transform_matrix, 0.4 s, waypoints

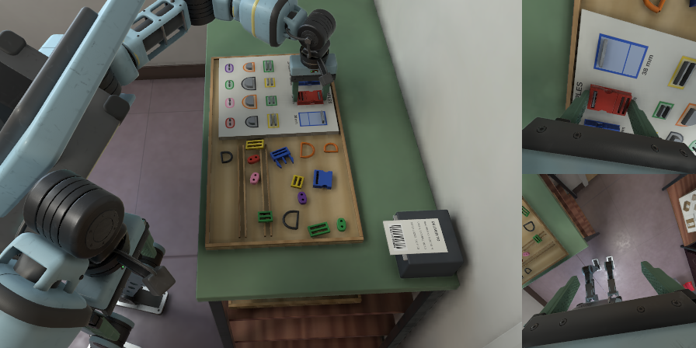R 396 -173 311, 0 0 -100, 0 -100 0, 110. L 514 517 38, 0 0 -100, -95 -33 0, 66. Base. Camera 641 -337 907, -17 55 -82, 96 27 -2
right matrix: 1.000 0.000 0.001 0.396 0.000 -1.000 0.001 -0.173 0.001 -0.001 -1.000 0.311; gripper: 0.110
left matrix: 0.325 -0.946 -0.004 0.514 -0.946 -0.325 -0.002 0.517 0.001 0.005 -1.000 0.038; gripper: 0.066
base: 0.000 0.000 0.000

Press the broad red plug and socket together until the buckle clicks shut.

right matrix: 1.000 0.000 0.000 0.396 0.000 -1.000 0.001 -0.173 0.000 -0.001 -1.000 0.311
left matrix: 0.326 -0.943 -0.069 0.519 -0.945 -0.324 -0.030 0.518 0.006 0.075 -0.997 0.023; gripper: 0.026
